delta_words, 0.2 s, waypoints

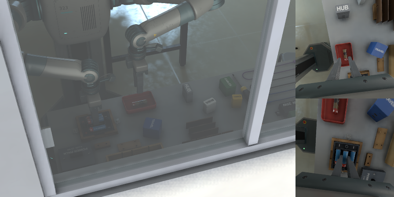R -227 1405 1303, 0 100 1, 29 1 -96, 17. L -54 1343 1423, 0 100 0, 28 0 -96, 30. Base. Camera 1446, -1 70 71, 100 1 0

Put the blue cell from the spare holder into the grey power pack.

R down 9 close 17 L right 0 B500500500
